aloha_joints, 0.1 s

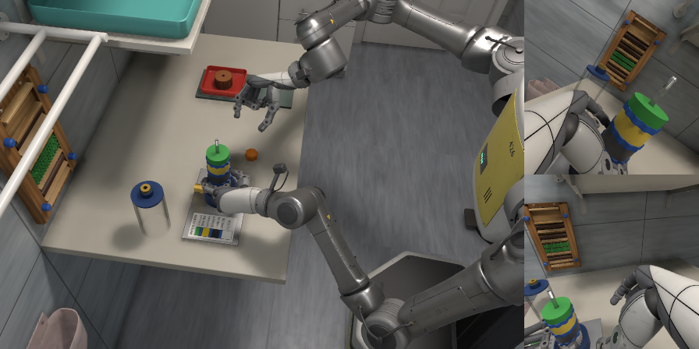R joints 74 53 -55 107 -131 71 -72, 679 -60 200, 27 55 -79, 91 -41 2, 35, tips 13 14 134, 16 86 135, 7 47 80, -11 44 71. L joints 26 14 -29 106 -6 -55 108, 728 52 95, 53 -76 -39, -81 -58 3, 38, tips 12 -13 134, 17 -85 135, 7 -49 68, -11 -47 60. Torso joints 655. Camera 500 747 1033, 11 -61 -79, -98 -21 3
[0.456, 0.239, -0.500, 1.847, -0.096, -0.961, 1.887, 0.37, 0.012, -0.013, 0.134, 0.017, -0.085, 0.135, 0.007, -0.049, 0.068, -0.011, -0.047, 0.060, 1.285, 0.933, -0.963, 1.874, -2.292, 1.232, -1.263, 0.34, 0.013, 0.014, 0.134, 0.016, 0.086, 0.135, 0.007, 0.047, 0.080, -0.011, 0.044, 0.071, 0.655]

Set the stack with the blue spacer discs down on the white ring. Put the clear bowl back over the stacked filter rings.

[0.434, 0.277, -0.483, 1.916, -0.061, -0.992, 1.872, 0.48, 0.011, -0.004, 0.134, 0.017, -0.096, 0.136, 0.007, -0.048, 0.074, -0.011, -0.045, 0.066, 1.287, 0.942, -1.017, 1.831, -2.250, 1.180, -1.437, 0.31, 0.013, 0.016, 0.134, 0.016, 0.084, 0.135, 0.007, 0.047, 0.080, -0.011, 0.044, 0.071, 0.655]
